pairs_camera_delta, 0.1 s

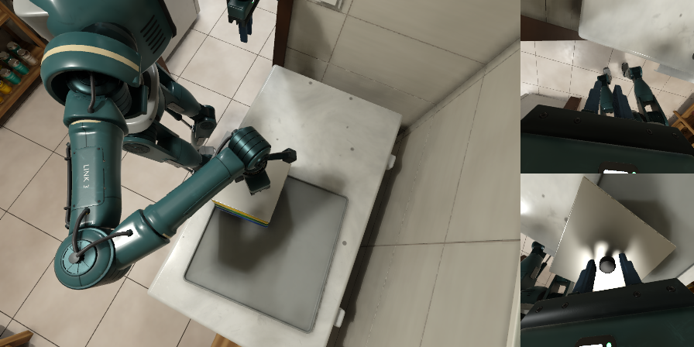R -22 14 644, -1 29 96, 40 88 -26, 42. L -42 -411 726, -1 31 95, -37 88 -29, 22. Base. Camera 779, 2 -30 -95

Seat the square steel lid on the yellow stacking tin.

R: position x=+0 y=-3 z=-12 | base forward=+0 left=+0 turn_left=+0.0
